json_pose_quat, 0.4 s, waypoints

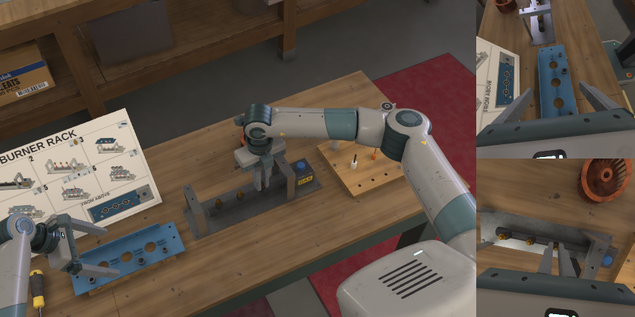R 676 -77 62, -1 0 -100, 7 -100 0, 13. L 647 376 81, 0 -56 -83, -100 0 0, 120. Base. Camera -32 235 1162, 58 -21 -78, -41 -91 -6
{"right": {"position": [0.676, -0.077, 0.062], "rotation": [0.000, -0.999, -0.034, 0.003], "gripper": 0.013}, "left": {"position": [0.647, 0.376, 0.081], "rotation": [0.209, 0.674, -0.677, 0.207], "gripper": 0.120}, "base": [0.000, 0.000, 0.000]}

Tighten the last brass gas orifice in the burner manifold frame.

{"right": {"position": [0.677, -0.078, 0.061], "rotation": [-0.002, -0.873, 0.487, -0.002], "gripper": 0.000}}
